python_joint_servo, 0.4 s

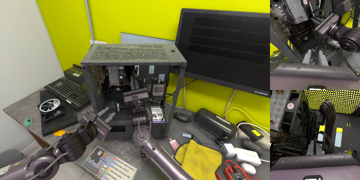R joints 26 1 -43 79 36 10 -6, 688 7 325, 88 13 45, 1 -96 26, 5. L joints 29 64 -61 129 14 -35 32, 539 114 243, 89 -38 -25, -46 -79 -41, 26. Torso joints 708. Base. Head 0 38. Camera 141 1 680, 79 0 -61, 0 -100 0
right.servo_j([0.457, 0.023, -0.758, 1.379, 0.635, 0.173, -0.097])
right.gripper.move(0.005)
left.servo_j([0.515, 1.121, -1.068, 2.250, 0.251, -0.604, 0.559])
left.gripper.move(0.026)
torso.move(0.708)
base.move(0.000, 0.000, 0.000)
head.move(-0.001, 0.658)

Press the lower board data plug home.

right.servo_j([0.473, 0.012, -0.752, 1.343, 0.626, 0.178, -0.089])
right.gripper.move(0.000)
left.servo_j([0.517, 1.119, -1.067, 2.245, 0.245, -0.602, 0.563])
